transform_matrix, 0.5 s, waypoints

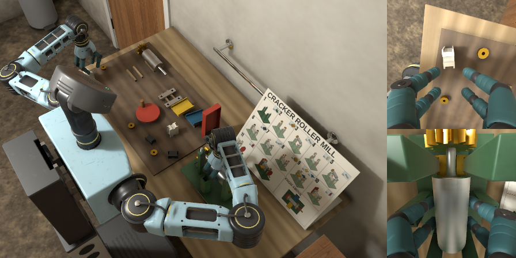R 408 -160 912, 0 1 -100, 100 2 0, 42, tips 19 -29 130, 19 29 131, -19 29 131, -19 -29 131. L 264 565 927, 0 -2 -100, 98 21 0, 33, tips 19 25 131, 19 -25 131, -19 -25 131, -19 25 131. Base. Camera -42 -641 2119, 33 47 -82, 81 -58 -1
right matrix: -0.016 1.000 -0.002 0.408 1.000 0.016 0.011 -0.160 0.011 -0.002 -1.000 0.912; gripper: 0.042; thumb: 0.019 -0.029 0.130; index: 0.019 0.029 0.131; middle: -0.019 0.029 0.131; ring: -0.019 -0.029 0.131
left matrix: -0.211 0.978 0.004 0.264 0.977 0.211 -0.015 0.565 -0.016 0.000 -1.000 0.927; gripper: 0.033; thumb: 0.019 0.025 0.131; index: 0.019 -0.025 0.131; middle: -0.019 -0.025 0.131; ring: -0.019 0.025 0.131
base: 0.000 0.000 0.000

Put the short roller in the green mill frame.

right matrix: -0.016 1.000 -0.001 0.407 1.000 0.016 0.018 -0.160 0.018 -0.001 -1.000 0.918; gripper: 0.027; thumb: 0.019 0.001 0.118; index: 0.019 -0.016 0.107; middle: -0.019 -0.016 0.107; ring: -0.019 0.016 0.108
left matrix: -0.267 0.964 0.000 0.250 0.964 0.267 -0.003 0.589 -0.003 -0.001 -1.000 0.909; index: 0.019 -0.024 0.131
